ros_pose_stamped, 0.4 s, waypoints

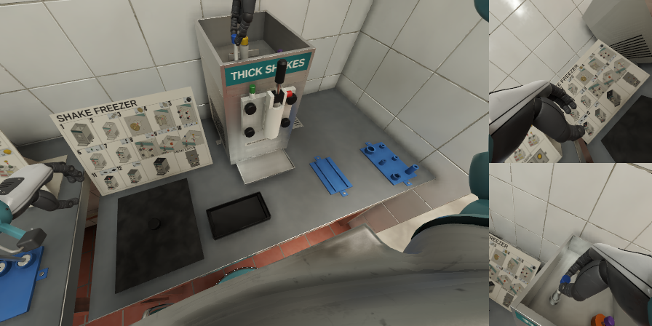R 610 -180 1160, 0 35 -94, 100 1 0, 5, tips 16 32 124, 16 59 125, 7 45 62. L 449 277 968, 31 -5 -95, -94 16 -31, 36, tips 16 -21 124, 24 -72 125, 6 -72 125. Base. Camera 139 -25 1344, 53 -20 -82, -35 -94 0
right_pose: {position: {x: 0.6104, y: -0.1799, z: 1.1602}, orientation: {x: -0.693, y: -0.699, z: -0.124, w: 0.125}}
right_gripper: {position: 0.0050}
right_thumb: {thumb_x: 0.0162, thumb_y: 0.0321, thumb_z: 0.1240}
right_index: {index_x: 0.0163, index_y: 0.0590, index_z: 0.1254}
right_middle: {middle_x: 0.0068, middle_y: 0.0451, middle_z: 0.0624}
left_pose: {position: {x: 0.4493, y: 0.2775, z: 0.9684}, orientation: {x: -0.636, y: 0.756, z: -0.120, w: 0.101}}
left_gripper: {position: 0.0356}
left_thumb: {thumb_x: 0.0157, thumb_y: -0.0213, thumb_z: 0.1245}
left_index: {index_x: 0.0241, index_y: -0.0716, index_z: 0.1250}
left_middle: {middle_x: 0.0064, middle_y: -0.0722, middle_z: 0.1248}
base: {forward: 0.0000, left: 0.0000, turn_left: 0.000}

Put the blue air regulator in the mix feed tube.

right_pose: {position: {x: 0.6104, y: -0.1799, z: 1.1542}, orientation: {x: -0.695, y: -0.697, z: -0.127, w: 0.119}}
right_gripper: {position: 0.0000}
right_thumb: {thumb_x: 0.0182, thumb_y: 0.0472, thumb_z: 0.1190}
right_index: {index_x: 0.0184, index_y: 0.0430, index_z: 0.1198}
right_middle: {middle_x: 0.0068, middle_y: 0.0451, middle_z: 0.0623}
left_pose: {position: {x: 0.4486, y: 0.2769, z: 0.9682}, orientation: {x: -0.637, y: 0.754, z: -0.123, w: 0.104}}
left_gripper: {position: 0.0360}
left_thumb: {thumb_x: 0.0160, thumb_y: -0.0210, thumb_z: 0.1244}
left_index: {index_x: 0.0241, index_y: -0.0725, index_z: 0.1260}
left_middle: {middle_x: 0.0058, middle_y: -0.0724, middle_z: 0.1248}
base: {forward: 0.0000, left: -0.0002, turn_left: 0.000}
